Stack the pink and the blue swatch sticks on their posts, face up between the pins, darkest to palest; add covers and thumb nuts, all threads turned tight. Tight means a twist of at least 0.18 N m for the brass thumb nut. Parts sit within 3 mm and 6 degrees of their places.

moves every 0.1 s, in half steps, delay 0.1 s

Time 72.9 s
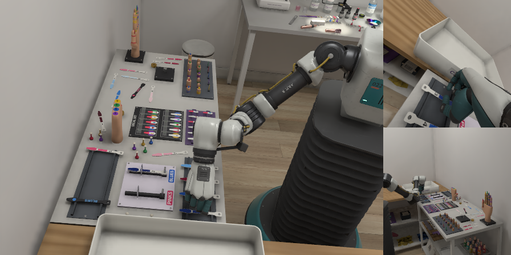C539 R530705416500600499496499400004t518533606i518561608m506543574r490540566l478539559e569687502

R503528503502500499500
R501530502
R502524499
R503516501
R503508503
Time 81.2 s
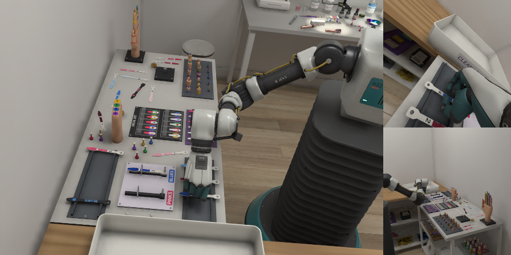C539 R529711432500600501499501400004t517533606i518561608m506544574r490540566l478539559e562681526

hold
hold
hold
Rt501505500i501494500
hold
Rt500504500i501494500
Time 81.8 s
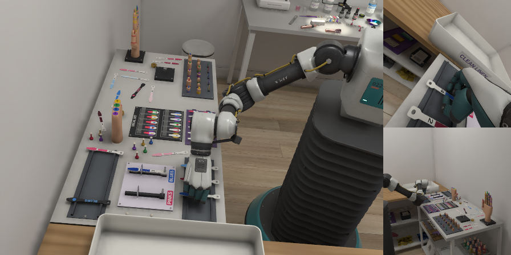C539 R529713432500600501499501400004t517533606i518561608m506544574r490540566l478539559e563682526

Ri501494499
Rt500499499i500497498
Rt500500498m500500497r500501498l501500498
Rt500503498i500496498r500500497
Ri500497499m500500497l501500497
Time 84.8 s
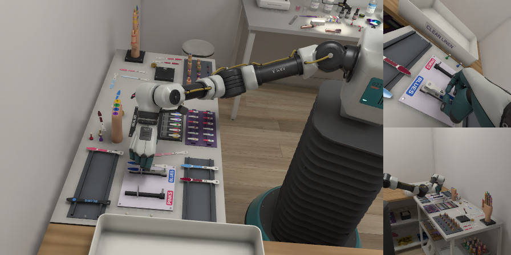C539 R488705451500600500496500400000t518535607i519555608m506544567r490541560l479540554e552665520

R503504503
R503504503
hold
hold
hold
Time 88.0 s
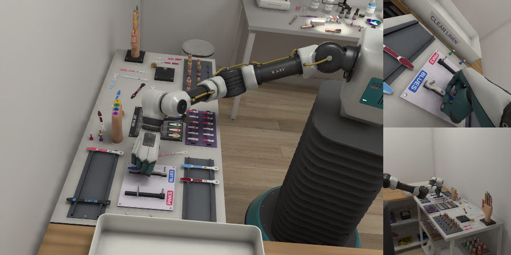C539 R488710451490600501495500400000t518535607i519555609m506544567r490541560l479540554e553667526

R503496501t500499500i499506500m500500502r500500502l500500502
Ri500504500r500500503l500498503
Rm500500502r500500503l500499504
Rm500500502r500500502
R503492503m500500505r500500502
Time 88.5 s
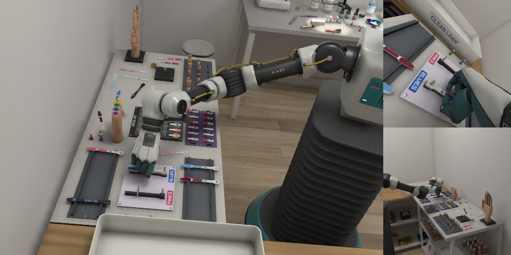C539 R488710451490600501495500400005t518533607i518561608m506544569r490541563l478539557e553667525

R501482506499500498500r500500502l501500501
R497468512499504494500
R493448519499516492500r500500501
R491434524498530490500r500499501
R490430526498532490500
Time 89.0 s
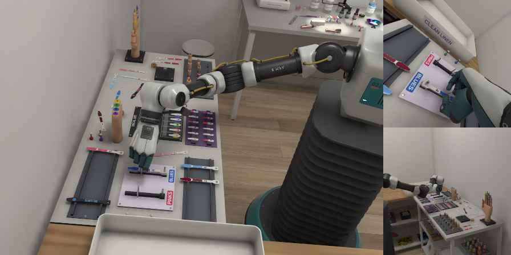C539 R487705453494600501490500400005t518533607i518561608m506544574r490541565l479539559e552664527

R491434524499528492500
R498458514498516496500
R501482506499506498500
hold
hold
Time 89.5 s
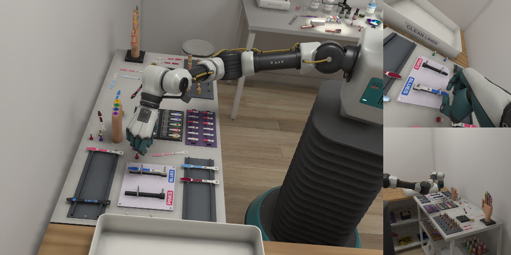C539 R485693457500600500472500404005t518533607i518561608m506544574r490540566l479539559e549655534

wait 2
R505494502
R503484503e501496497
R503468503498500501500e504486494
R503450503e506474489
R503438503e508468483
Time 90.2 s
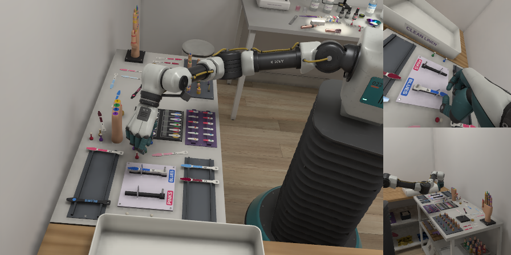C539 R485691457500600500472500404005t518533607i518561608m506544574r490540566l479539559e549653534

R503442503e507470481
R505452502e507472481
R504458500e508472483
R503458501e508470483
R503458501e508468483
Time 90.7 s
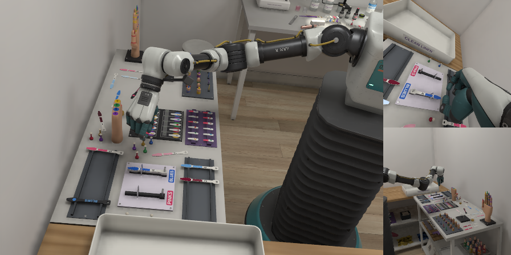C539 R485678457500600499472499404005t518533607i518561608m506544574r490540566l479539559e551645531

R503456501e508466483
R503462503e508466483
R505476502e509472485
hold
hold
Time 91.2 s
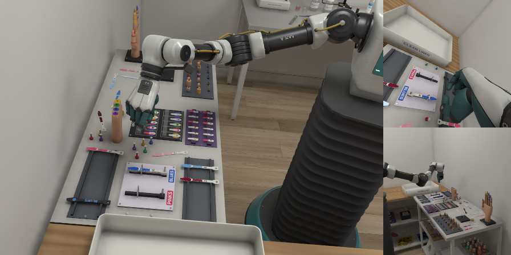C539 R485669457500600499472499404005t518533607i518561608m506544574r490540566l479539559e553636528

R503500501
hold
hold
hold
B503498493
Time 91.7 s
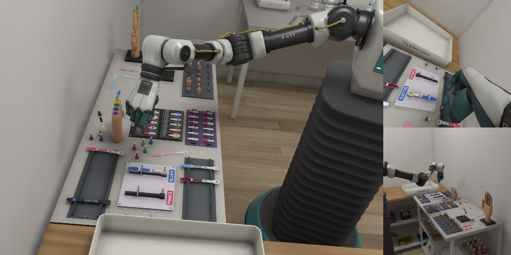C539 R485669457500600499472499404005t518533607i518561608m506544574r490540566l479539559e553636528

B508493480
R501496502502500499500 B515487463
B521482448
B525479437
B527476430
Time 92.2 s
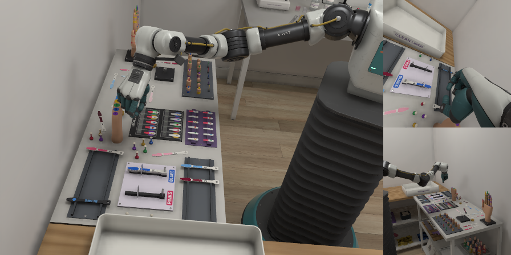C539 R474669472500600500463500407005t518533607i518561608m506544574r490540566l479539559e548636535

B528475429
B526476432
B523479439
B518484452
B513489467
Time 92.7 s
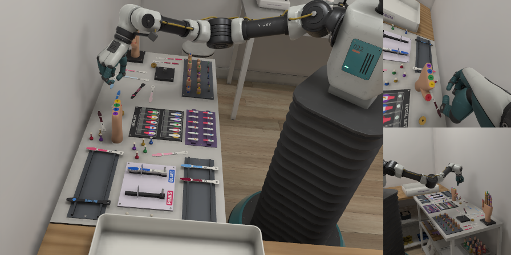C539 R452670515501600500441500419005t518533607i518561608m506544574r490540566l479539559e540636558

B506495484
hold
hold
hold
hold
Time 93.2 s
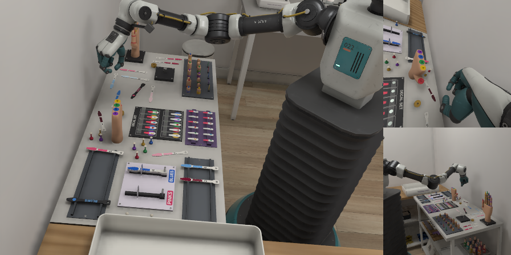C539 R449669526500600500437500423005t518533607i518561608m506544574r490540566l479539559e539636565

hold
hold
hold
hold
R505520520500514500500
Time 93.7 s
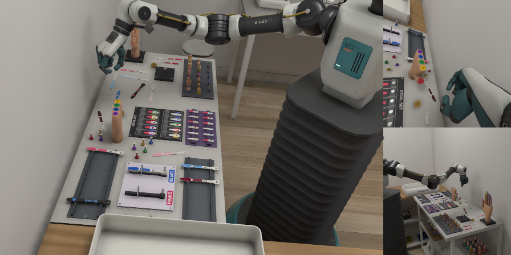C539 R449669526500600500437500423005t518533607i518561608m506544574r490540566l479539559e539636564

R500550539500532500500
R498574558500552500500
R498580564500564500500
R499582566501572502500
R499580562499572503500
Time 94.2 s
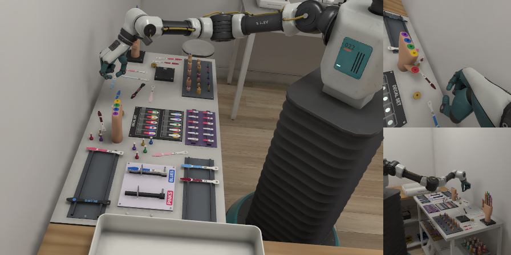C539 R448683537501600500415501447005t518533607i518561608m506544574r490540566l479539559e545638573

R500582557499570503500
R499584551500562500500
R500572533502546499500
R501552513502526499500
R503526501501512502500
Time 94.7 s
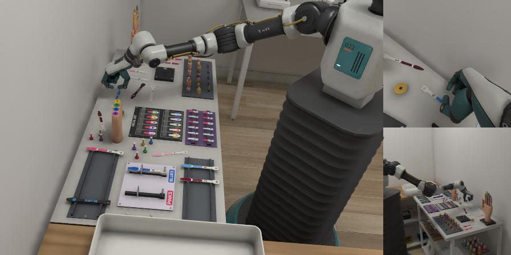C539 R447702550500600499400500496005t518533607i518561608m506544574r490540566l479539559e550650570

R504508498
hold
R504496498500500500500
hold
R504504498
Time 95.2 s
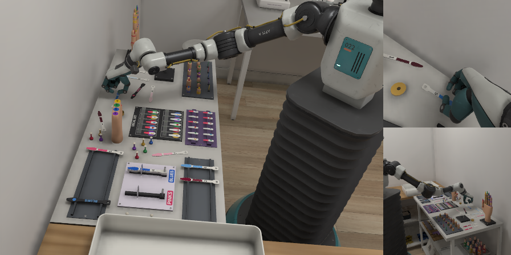C539 R447708551500600500400500505005t518533607i518561608m506544574r490540566l479539559e551652568

R504518498
R504528498
R502530499
R503524501
R504516498
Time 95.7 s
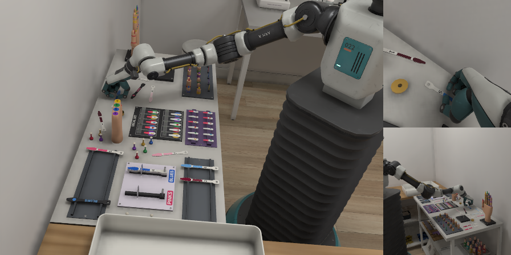C539 R447714550500600500400500505005t518533607i518561608m506544574r490540566l479539559e551655564

R504506500
hold
hold
Rt500505500i500495500
hold
Ri500495500
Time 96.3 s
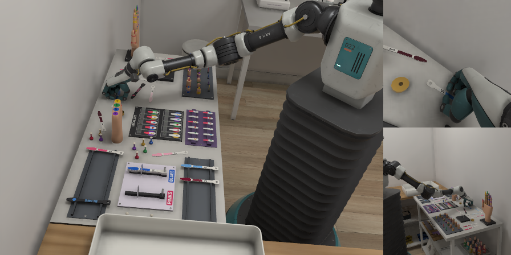C539 R447716550500600500400500505001t518535607i518559608m506544574r490540566l479539559e551656562

Ri501495500
Rt500498499i500499499
Rt500499498i500498498m500500498r500501498l500500498
Rt500500498m500500497r500500497
Rt500503499i500498500m500500497r500500497l500500497
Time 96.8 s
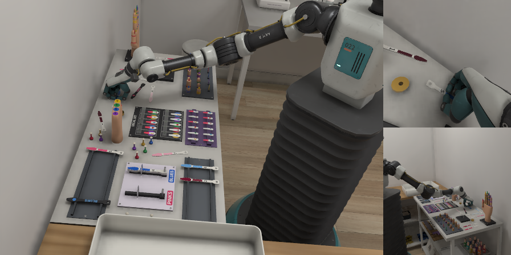C539 R447716551500600500400500505000t518535606i519556607m507544573r490540565l479539558e551656562

Rt500503499m500500497r500500497
Rm500500497l501501498
Rm500500497r500501498
Rl500501498
R502488499i500498499r500501498
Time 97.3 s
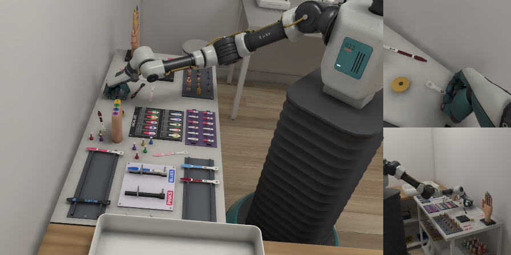C539 R447716551500600500400500505000t518536606i519556608m507544568r490541561l479540555e551656563

R504468498
R514444492500498500500
R533424481500496500500
R558430463500492500500
R581450446500488500500
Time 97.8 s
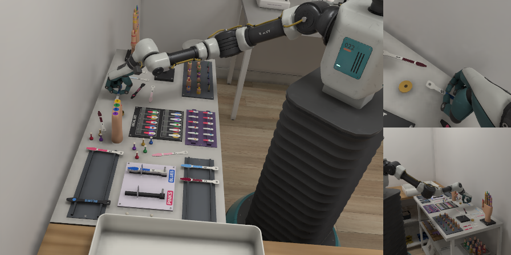C539 R451705548500600500400500503000t518536606i519556608m507544568r490541559l478541554e553652571

R595474433499484498500
R598490425499478498500
R595496419499474498500
R591498415499470498500
R582496410499464498500
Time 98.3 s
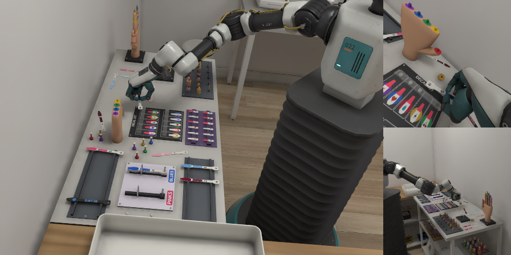C539 R474701530500600500401500485000t518536606i519556608m507544568r490541559l478541554e558640588

R574498403499458498500
R562496395500452500500
R552498391500448500500
R538498386500444500500
R526498383500440500500
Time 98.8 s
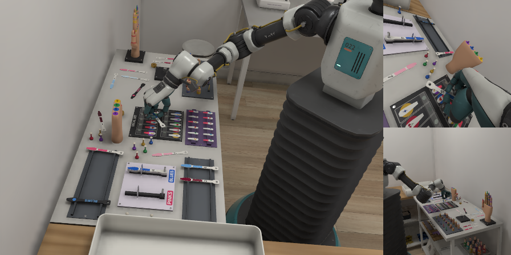C539 R490701505500600500415500448000t518536606i519556608m507544568r490541559l478541554e564657579

R515496379500438500500
R506496379500436500500
R496496381500434500500
R490496381500434500500
R487496385498438501500
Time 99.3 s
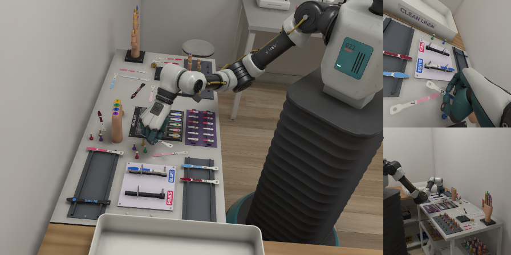C539 R492701474501600500455501411000t518536606i519556608m507544568r490541559l478541554e563672546

R485496390498444501500
R486498412499458503500
R492504440499472503500
R498508470501484502500
hold
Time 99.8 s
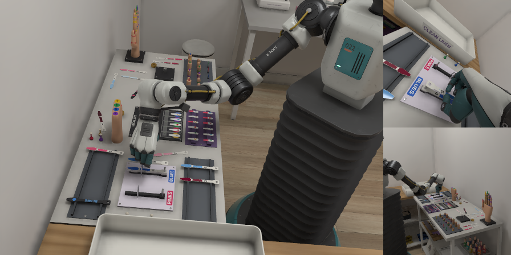C539 R488702452500600500491500400000t518536606i519556608m507544568r490541559l478541554e556665516

R502498499
hold
hold
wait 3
R500498500
hold
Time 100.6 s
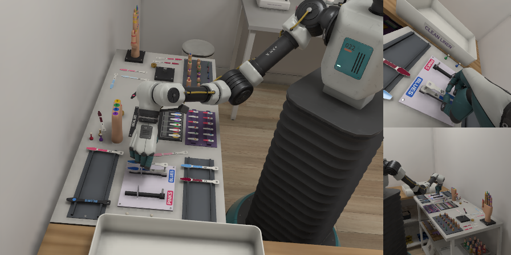C539 R488703451500600500493500400000t518536606i519556608m507544568r490541559l478541554e555664514

hold
hold
R505502502
R505508502
R505508502
R503506501
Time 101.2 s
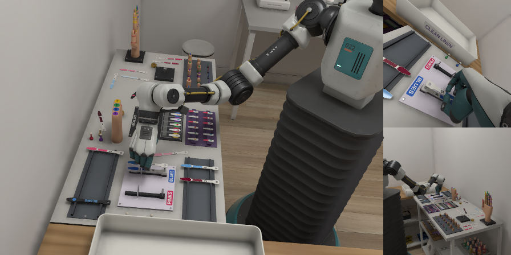C539 R488704451500600500493500400000t518536606i519556608m507544568r490541559l478541554e555665514

R503506501
R503506501
hold
hold
hold
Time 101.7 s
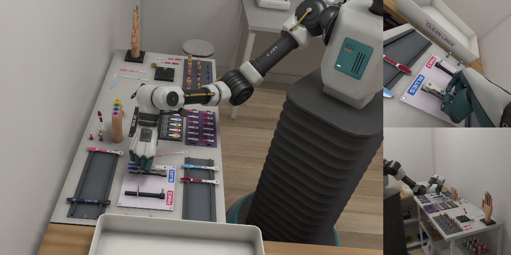C539 R488706451500600500493500400000t518536606i519556608m507544568r490541559l478541554e556665514

R504504498
R504510498
R503512501
R501508502t501502500
R503506501t500501500i500499500
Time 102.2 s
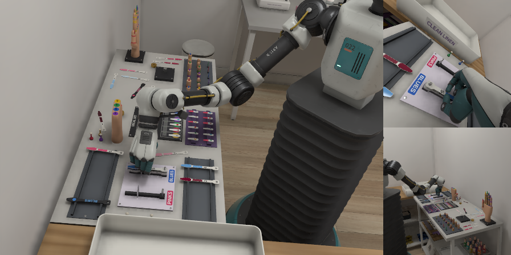C539 R488709451500600500493500400000t518536606i519556608m507544568r490541559l478541554e556665514

R502502499t500499500i500501500
Rt500496501i500504500
R503496501t500497500
Rt500499500i499504500m500500502r500500502l500500502
Rm500500504r500500503l500499504
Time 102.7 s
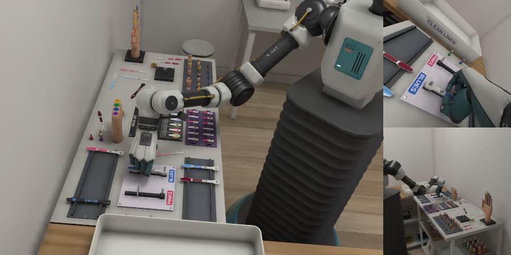C539 R488710451500600500493500400004t518533607i519559608m507544568r490541559l478541554e556665514

Rm500500505r500500504
R502486499m500500502l501499503
R504470500m500500502r500500502
R520456504498498501500m500500502r500500502
R550454514l500500501
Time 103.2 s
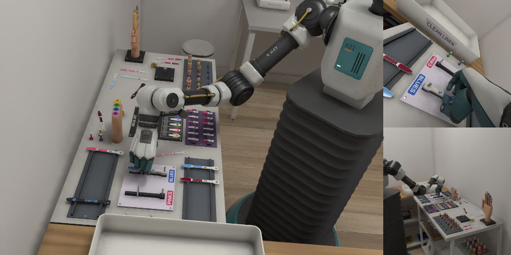C539 R488706451500600500493500400004t518533607i518561608m507544573r490541564l479539559e556665514

R582466520500498500500r500499501
R604480525500496500500r500499501
R614494528
R616498529501496497500
R611500527501496497500
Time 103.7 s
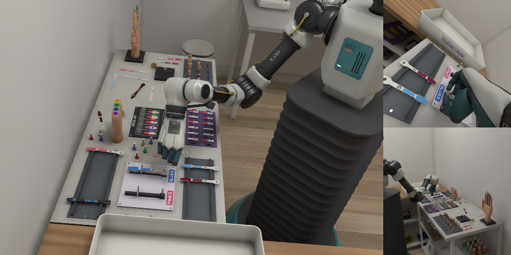C539 R511701457499600499496499400004t518533607i518561608m507544574r490540566l479539559e567676526

R604498525
R581508518499496498500
R544520511
R517524503
R504514500
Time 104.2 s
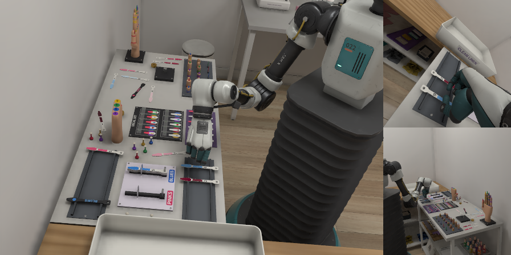C539 R530703462500600499499499400004t518533607i518561608m507544574r490540566l479539559e583683535

hold
hold
hold
R500510500
R500524500
R502532499
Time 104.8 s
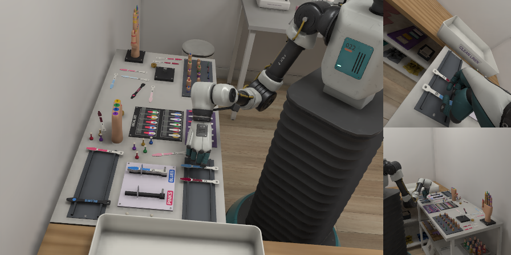C539 R530707462500600499499499400004t518533607i518561608m507544574r490540566l479539559e584684535

R502528499503500501500
R502522499
R502512499
R503506501
hold
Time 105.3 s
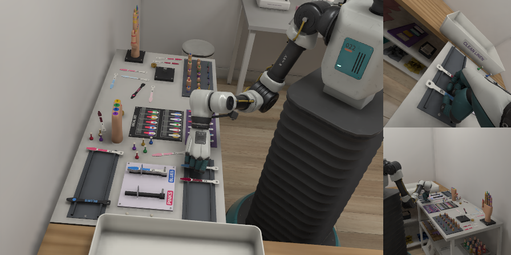C539 R530713462500600500499500400004t518533607i518561608m507544574r490540566l479539559e586684534

hold
Rt500504500i501495500
hold
Rt500504500i501495500
Ri500495500
Rt500498499i500499499
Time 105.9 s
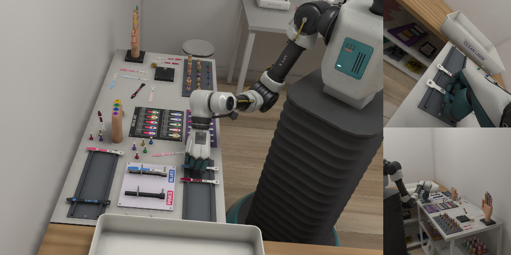C539 R530713462500600500499500400000t518537607i519557608m507544574r490540566l479539559e586684535

Rt500500498i500498498m500500498r500500498l500500498
Rm500500497r500500497
Rt500503499i500497500m500500497l501500497
Rm500500497r500500497
Ri500498499m500500497l501501498
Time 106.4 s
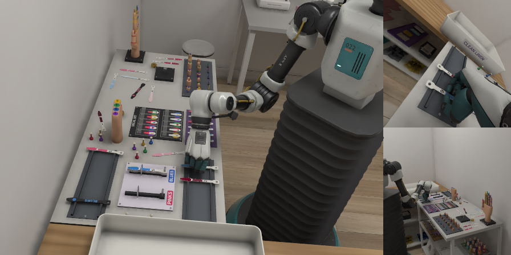C539 R530713462500600500499500400000t517535606i519555608m507544571r490540563l479539557e586684535

Ri501497498m500500497r500501498l500501498
hold
R502486499r499501498
R502468499
R489450494498502501500
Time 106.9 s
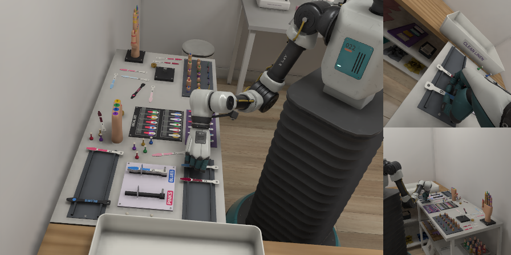C539 R530712462500600500499500400000t517535607i519555608m507544568r490541560l479540555e586684535

R465438490
R434444481500502500500
R410466475502504499500
R395488471
R392496470500504500500
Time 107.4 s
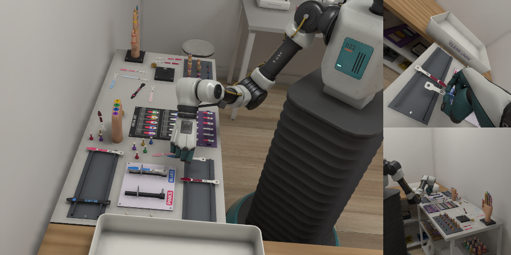C539 R515701458501600500496500400000t517535607i519555608m507544568r490541560l479540554e573679530

R394496474499504503500
R403494474499504503500
R422498478
R450506486499502503500
R474510492
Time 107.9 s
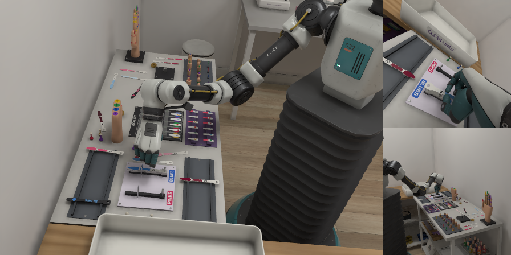C539 R490702451501600500494500400000t517535607i519555608m507544568r490541560l479540554e557666516

R492504497
hold
hold
R502504499499506494500
R502510499499510487500
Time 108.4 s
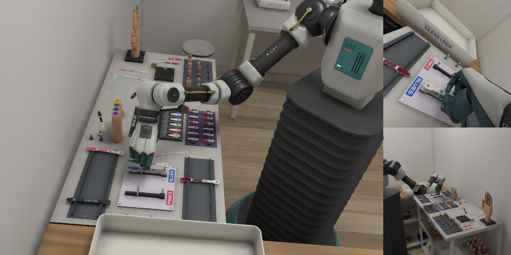C539 R488703451500600500493500400000t517535607i519555608m507544568r490541560l479540554e555664514

R501510502
R501506502
R503506501
R504506500
hold
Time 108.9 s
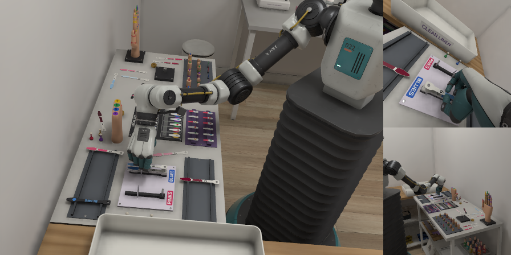C539 R488706451506600499489500401000t517535607i519555608m507544568r490541560l479540554e554664514

hold
hold
R502504499
R502512499t501503499i500498499
R503512501t500501500i500499500
R503506501t500499500i500501500
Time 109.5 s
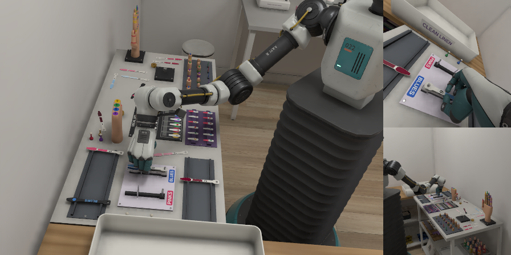C539 R488708451506600499489500401000t517535607i519555608m507544568r490541560l479540554e555664513

Rt500496500i500503500
Ri500504500
Rt500499500i499505500m500500503r500500502l500500502
Rm500500505r500498503l500499503
Rr500498503l501498503
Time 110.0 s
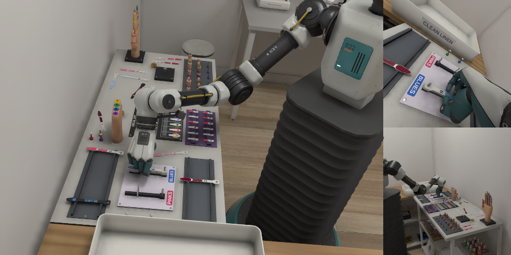C539 R488710451505600499489500401004t517532607i519558608m507544568r490541560l479540554e555664514

R503486501500502500500m499500503r500499503l501499503
R503466501501504502500m499500502
R502454523502512504500
R502456558502528504500m500500501r500501501l500500501
R503468593501542502500r500501501
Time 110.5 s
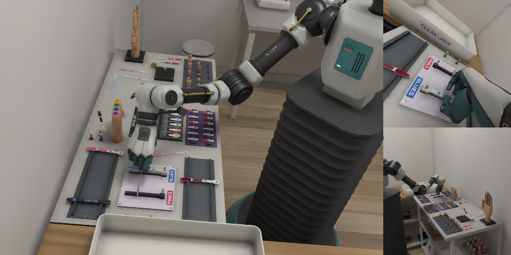C539 R488704452504600499485500401004t517533607i518561608m506543574r490539565l479539559e555665516

R503480613499554503500
R504490619501558502500r500500501
R504494621502558504500
R502492611502550504500
R503494598503540501500
